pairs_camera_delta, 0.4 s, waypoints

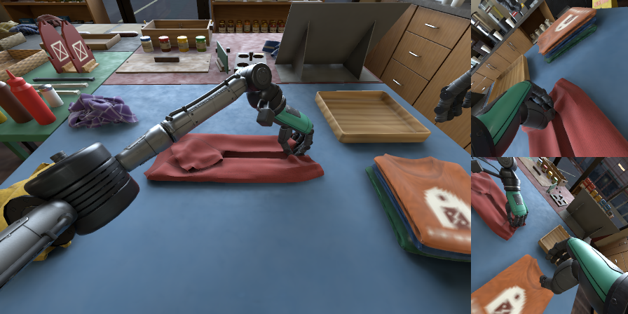R 369 -55 322, 1 70 72, -33 -67 66, 35, tips 15 22 124, 21 72 125, 4 72 125, -13 73 121, -28 74 109. L 147 -11 518, 5 71 70, -100 3 4, 0, tips 16 -43 121, 21 -58 124, 4 -58 124, -13 -56 122, -28 -58 109. Base. Head 0 30. Camera 378, 0 -70 -71

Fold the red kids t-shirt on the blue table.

R: position x=+0 y=+0 z=+0 grip=+1 thumb thumb_x=+0 thumb_y=+0 thumb_z=+0 index index_x=+0 index_y=+0 index_z=+0 little little_x=+0 little_y=+0 little_z=+0 | L: position x=-4 y=-19 z=-20 rotation rx=-0.1 ry=-5.3 rz=+5.3 thumb thumb_x=+0 thumb_y=-7 thumb_z=-3 index index_x=+0 index_y=+7 index_z=-2 middle middle_x=+0 middle_y=+3 middle_z=+0 ring ring_x=+0 ring_y=+1 ring_z=+0 little little_x=+0 little_y=+1 little_z=+0 | base forward=+0 left=+0 turn_left=+0.0 | head pan=-0.2 tilt=+0.0
